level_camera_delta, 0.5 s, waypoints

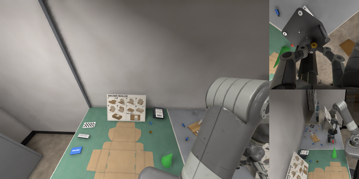R 573 651 168, -6 99 -14, 67 -6 -74, 15, tips 0 -20 176, 30 123 158, 0 18 178, -30 124 157. Base. Camera 903, 0 62 79, 100 0 0

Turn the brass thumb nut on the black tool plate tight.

R499510500505561490485t500510497i500491507m500486495r500492507 B500500500
